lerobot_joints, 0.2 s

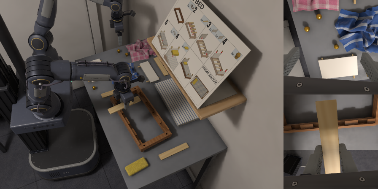R joints 3 17 1 94 -22 70 -13, 450 -289 982, 0 0 -100, 31 -95 0, 29. L joints -11 27 -3 88 -20 70 16, 493 193 973, 0 0 -100, 0 -100 0, 110. Torso joints 461. Base. Camera 383 -997 2019, 12 58 -81, 98 -19 1
{"right_j1.pos": 3.3, "right_j2.pos": 16.8, "right_j3.pos": 1.2, "right_j4.pos": 94.1, "right_j5.pos": -21.8, "right_j6.pos": 69.8, "right_j7.pos": -12.6, "right_grip.pos": 26, "left_j1.pos": -11.3, "left_j2.pos": 27.1, "left_j3.pos": -2.7, "left_j4.pos": 87.5, "left_j5.pos": -19.8, "left_j6.pos": 69.8, "left_j7.pos": 16.5, "left_grip.pos": 100, "t1.pos": 460.8, "forward.pos": 0.0, "left.pos": 0.0, "turn_left.pos": 0.0}

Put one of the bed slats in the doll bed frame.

{"right_j1.pos": 3.8, "right_j2.pos": 19.9, "right_j3.pos": 0.9, "right_j4.pos": 92.7, "right_j5.pos": -22.1, "right_j6.pos": 68.0, "right_j7.pos": -12.8, "right_grip.pos": 21, "left_j1.pos": -11.3, "left_j2.pos": 27.1, "left_j3.pos": -2.7, "left_j4.pos": 87.5, "left_j5.pos": -19.8, "left_j6.pos": 69.8, "left_j7.pos": 16.4, "left_grip.pos": 100, "t1.pos": 460.8, "forward.pos": 0.0, "left.pos": 0.0, "turn_left.pos": 0.0}
